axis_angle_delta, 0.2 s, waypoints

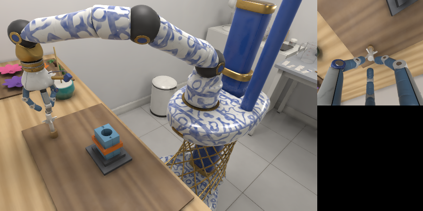R 588 -266 146, -1 0 -100, 88 48 0, 27, tips 0 -22 145, 18 10 144, -19 11 145. Base. Camera 706 392 602, -58 -57 -59, -74 66 9

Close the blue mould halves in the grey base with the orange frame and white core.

position: 0.0 0.0 0.0; rotation: -0.50 -0.86 -0.08 0.2; gripper: 3.1; thumb: 0.0 -0.2 0.2; index: 0.2 0.1 0.2; middle: -0.1 0.0 0.1
base: 0.0 0.0 0.0
